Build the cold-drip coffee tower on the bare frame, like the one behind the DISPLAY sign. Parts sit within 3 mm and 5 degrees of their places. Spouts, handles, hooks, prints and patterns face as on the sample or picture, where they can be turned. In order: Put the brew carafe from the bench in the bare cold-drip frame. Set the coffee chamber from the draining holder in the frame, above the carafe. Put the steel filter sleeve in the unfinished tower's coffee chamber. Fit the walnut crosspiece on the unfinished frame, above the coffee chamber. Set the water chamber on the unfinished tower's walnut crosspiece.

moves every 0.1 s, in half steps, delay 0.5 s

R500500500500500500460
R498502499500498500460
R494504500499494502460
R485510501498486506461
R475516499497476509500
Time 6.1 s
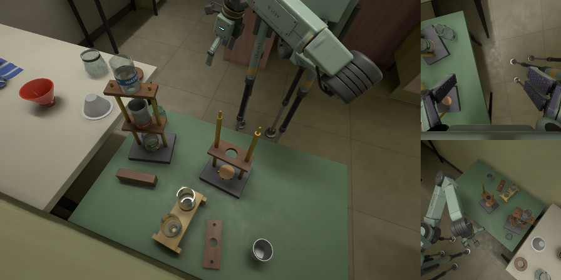C557 R508610412480598507552504585120e583578348

R468522499494470511500
R465524498493468512500e486480508
R463524497495466513500e471496502
R463524497494464515500e460506500
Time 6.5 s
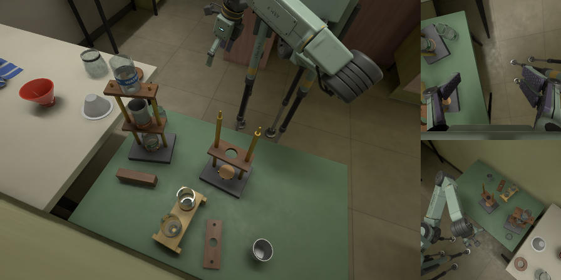C557 R507611412479597506549505587104e583578348

R464526500494464515500e453510500
R462526499494464515500e447508504
R463524497495464513500e445508505
R463524497493464512500e445498510
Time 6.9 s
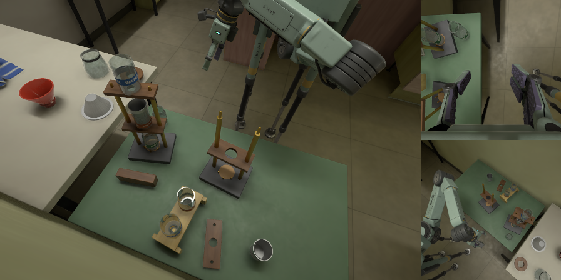C557 R500616411471596497529512595077e582573350

R465524498493466512500e446494514
R464524500493466512500e439502514
R464526500494464515500e436504517
R462526499494464515500
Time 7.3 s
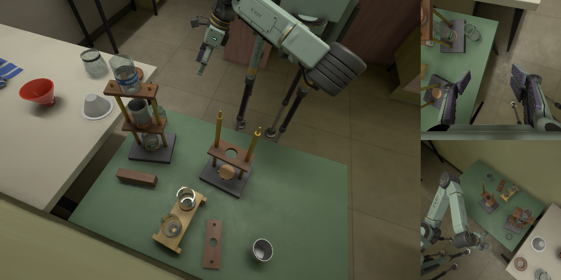C557 R493621411464592484501517598077e572575350

R465524498493464512500
R465524498493464512500
R465524498495466513500
R465524498495466513500
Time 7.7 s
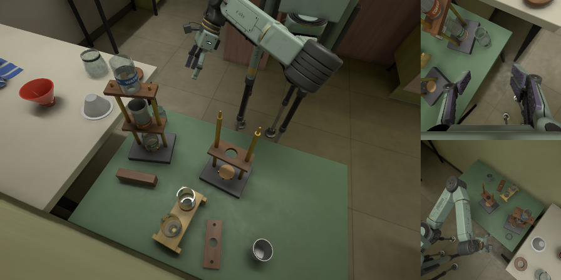C557 R485626410462588471475521595077e560575352

R466524500493466512500
R466524500493466512500
R464526500494464515500
R467526498495466513500
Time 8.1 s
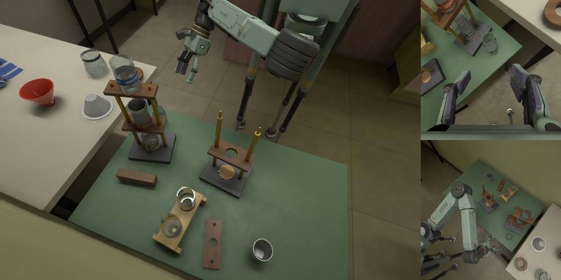C557 R477632410463582456449521583077e547572358

R467524498495466513500
R467524498493466512500
R467524498493466512500
R467526498495466513500e454514543
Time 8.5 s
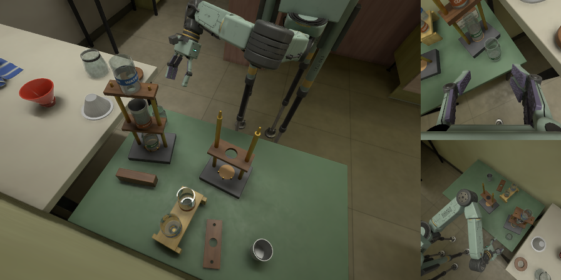C557 R470637409468577444428519567077e535571366

R467526496495466513500
R469524497493464512500
R472524496493466512500
R476522495495470513500e471518532
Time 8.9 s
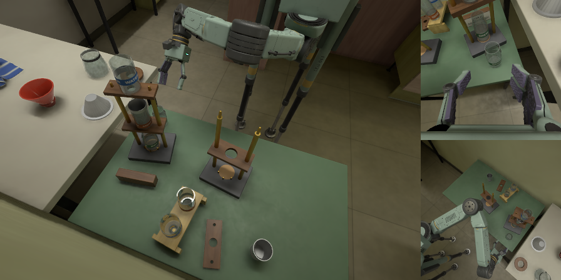C557 R462642409477571434412513545077e524574374

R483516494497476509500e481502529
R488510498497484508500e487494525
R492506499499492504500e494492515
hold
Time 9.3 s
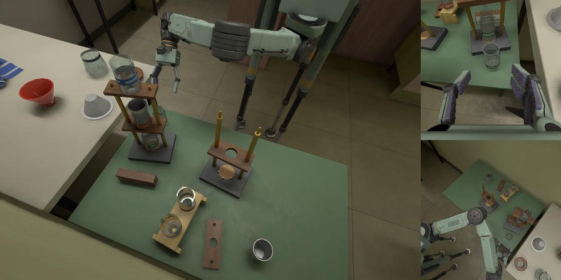C557 R456647408489567426402506520077e514579382

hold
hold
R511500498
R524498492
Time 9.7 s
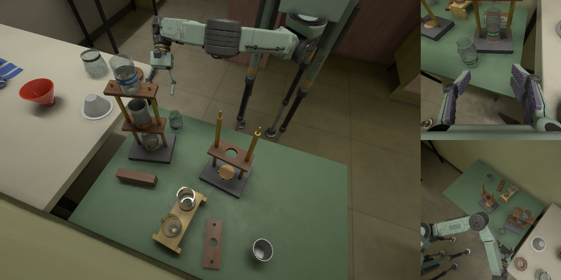C557 R452650407497564423400500504077e509581389

R542496485
R556496482500498500500
R567496480
R568498478
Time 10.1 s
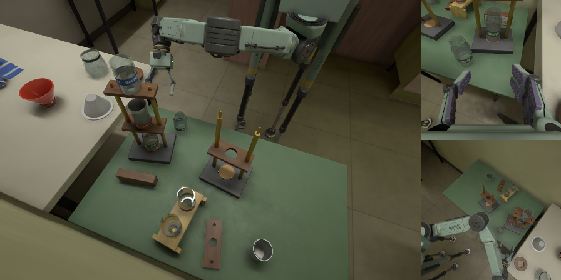C557 R452651407497564423400500504077e509580389

R560506471
R549516460
R524532451
R508544443
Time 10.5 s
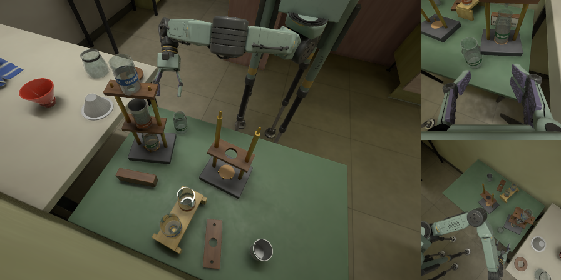C557 R462650404497564423400500504077e513577385

R498550442
R497548444
R498540452
R499530463
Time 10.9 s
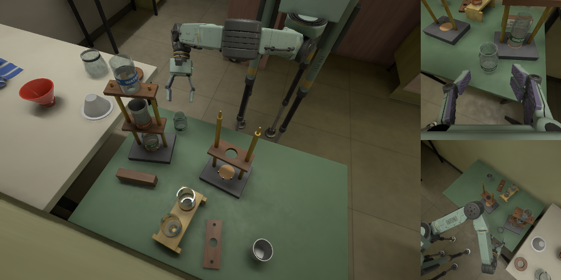C557 R473652397497564423400500504077e520575377

R499522474
R499516480
R499508491
hold
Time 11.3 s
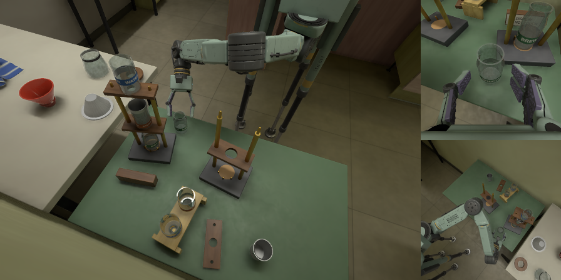C557 R473662385498564423400500503077e524579371

R500500500
R500500500500500500467
hold
hold
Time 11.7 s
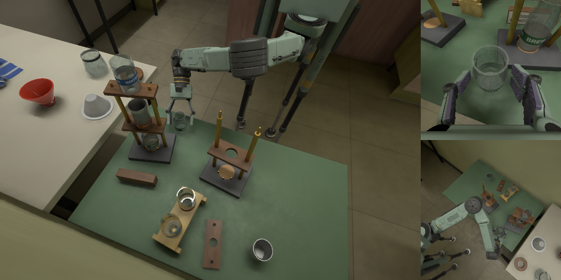C557 R473666380498564423400500503077e526581368

hold
hold
hold
hold
hold
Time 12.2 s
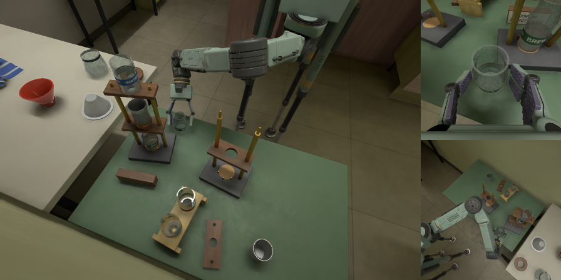C557 R473667380498564423400500503070e526581368

hold
hold
R500490500
R500480500
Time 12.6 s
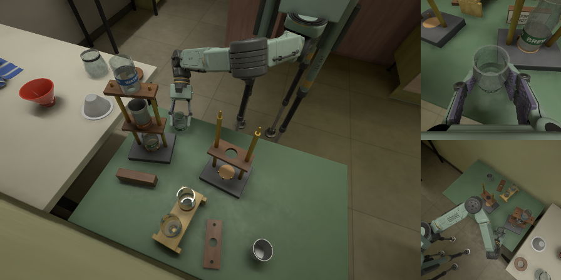C557 R473667380498564423400500503053e526581368

R500464500500502500500
R502452505500506500500
R509448521500516500500
R517454536500526500500e526472493
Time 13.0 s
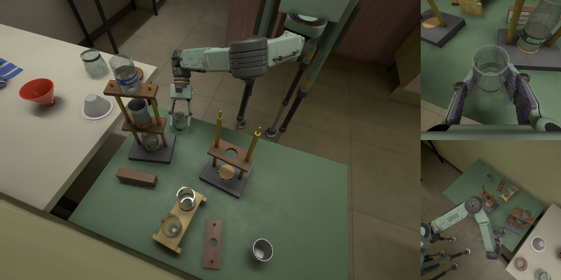C557 R473667380498564423400500503053e526581368

R518466537500530500500e527490484
R516476532500526500500e520498486
R509486521500518500500
R504492512500512500500
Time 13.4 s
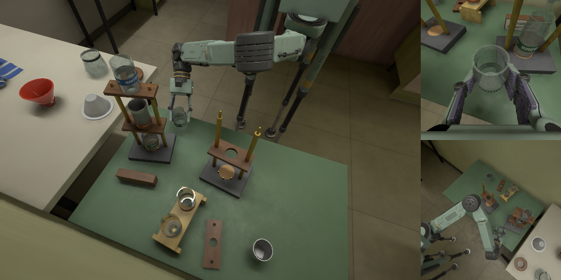C557 R474658381495564424400500507053e528577368

hold
hold
R500500500
hold
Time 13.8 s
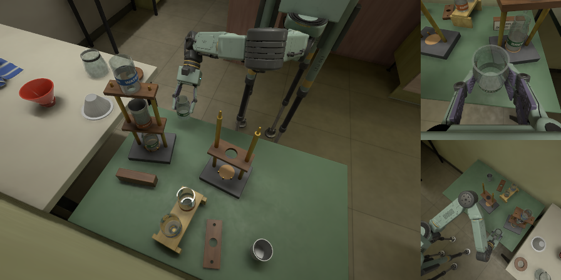C557 R477652388480565426404500526053e534573365

hold
B501503500
B502508500
B504514500
B505520500
B507525500
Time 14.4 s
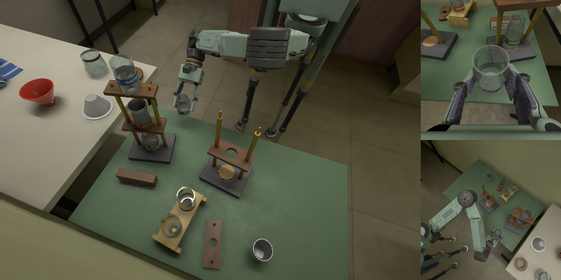C557 R477651389477565427404500530053e535572365

B508530500
B510534500
B510537500
B511540501
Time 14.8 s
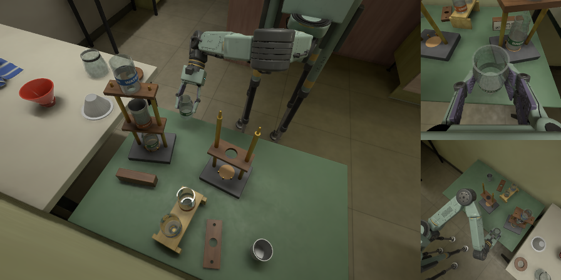C557 R481651387477565427404500530053e538572363

B511542501
B512544500
B512543500
B512542500
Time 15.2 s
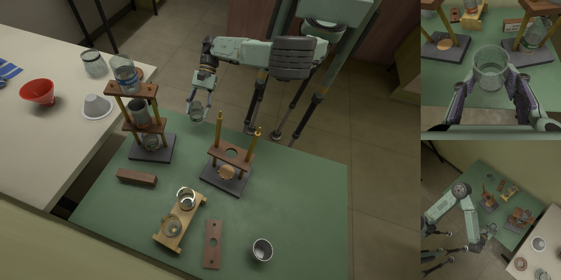C557 R492651379477565427404500530053e548572357

B512541500
B511540500
B510537501
B509533500
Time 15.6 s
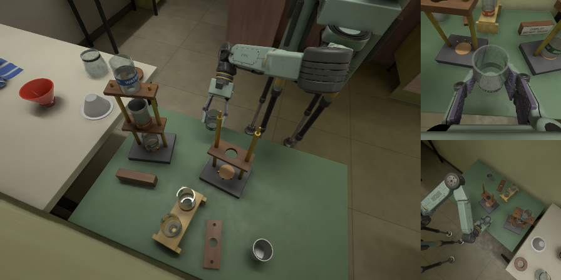C557 R508651369477565427404500530053e564572347

B508529500
B507524500
B505519500
B503513500
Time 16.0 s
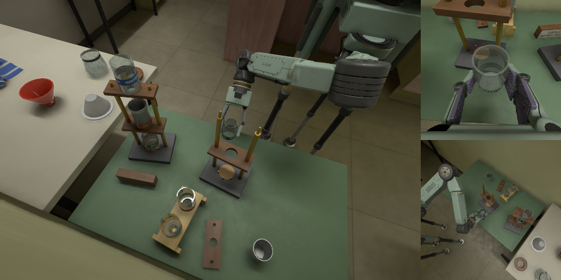C557 R523651360477565427404500529053e579572337

B502507500
hold
hold
hold
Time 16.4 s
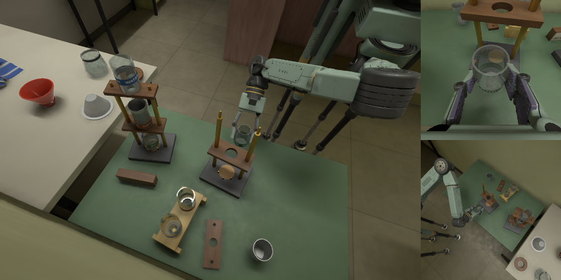C557 R533651353477565427404500529053e590572330

hold
hold
hold
R497500503500504500500
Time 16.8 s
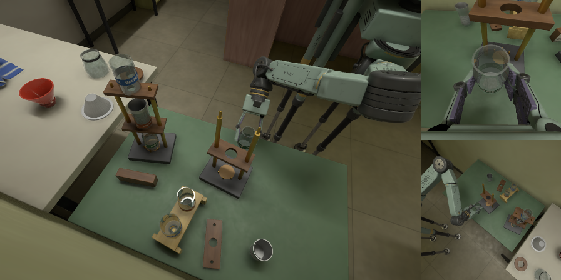C557 R535651352477565427404500529053e593572328

R493502506500508500500
R491508501500518500500e512514485
R488514491500524500500e524530468
R486522480500528500500e535532464
R486522476499528502500e541528464
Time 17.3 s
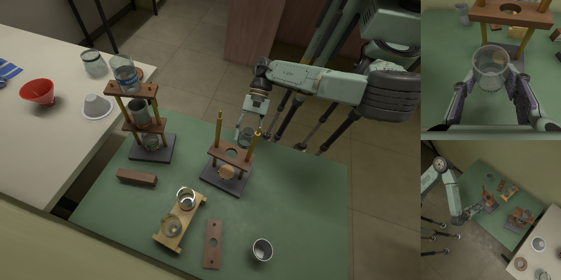C557 R535651352477565427404500530053e593572328

R489516479499522502500e537528469
R493510485500514500500e528524476
Re512514490
hold
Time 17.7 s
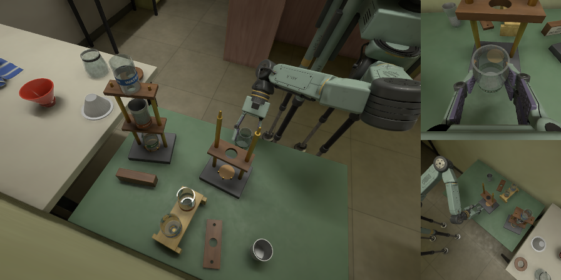C557 R533653351468565431409500542053e595575325

hold
hold
hold
hold
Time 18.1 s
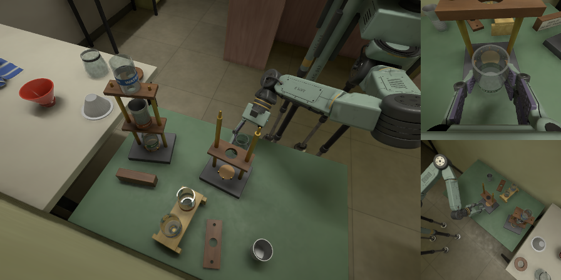C557 R531657347459565436416500554053e603581318

R498502499
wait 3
R495500492
R489502479
R478506462
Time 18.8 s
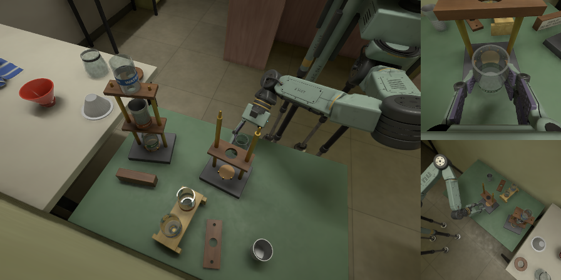C557 R531657347459564436416500554053e603581318

R472506449
R467506445
R467504450
R472506455
R479508465e505500498
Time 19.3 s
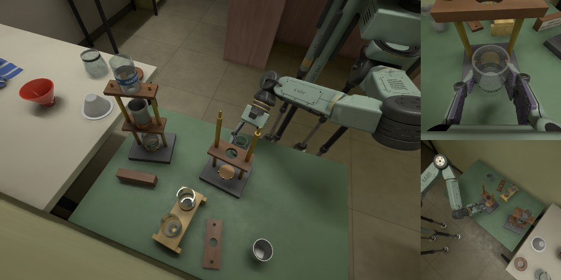C557 R530657345459565436416500554053e604582318

R488510481
R494512493
hold
R500504500
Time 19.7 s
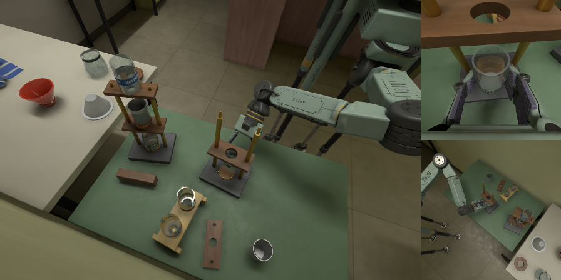C557 R523659334459565436416500554053e607583316

hold
hold
R502502501500500500510
R500502500500500500504
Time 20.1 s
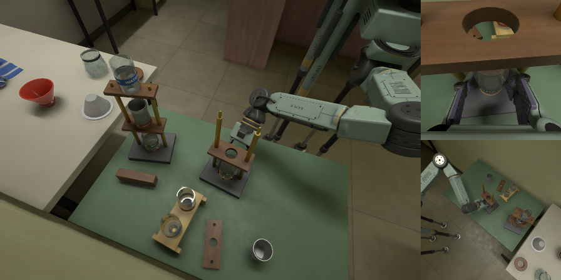C557 R520661329459564436416500554053e608584315

hold
R500500500
hold
hold
hold
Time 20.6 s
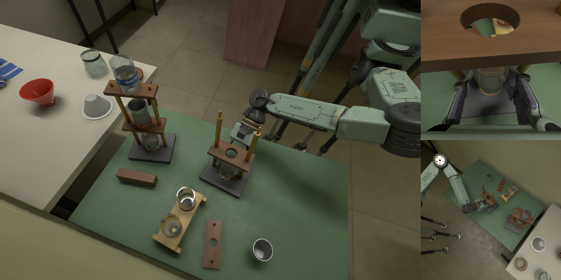C557 R520661329459564436416500554055e607584315

R504492506
R512484515
R519470530
R525458541e506490500
R531450548e505506498
R531450548500500500517
R524442545500506500500
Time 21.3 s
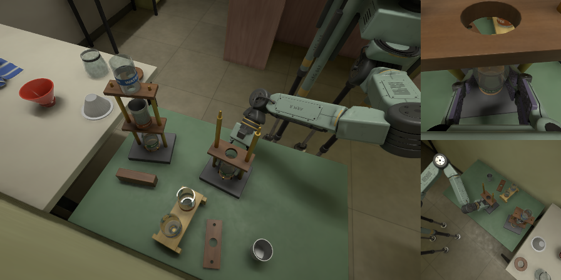C557 R520661330459564436416500554057e608584315

R513430539498512499500
R491416518498518499500e531492492
R468406499499522502500e540502485
R452406480499522502500e539498487
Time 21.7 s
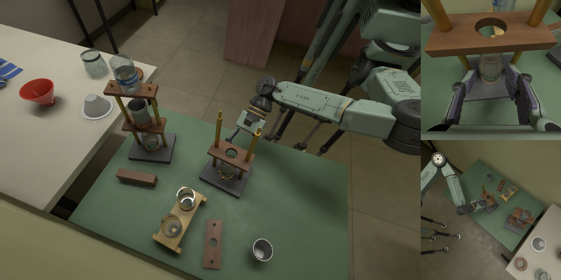C557 R525653338458564436416500554057e609582315

R442408472499520502500e524514487
R436414466500520500500e515520488
R432420460499520502500
R430422457499520502500
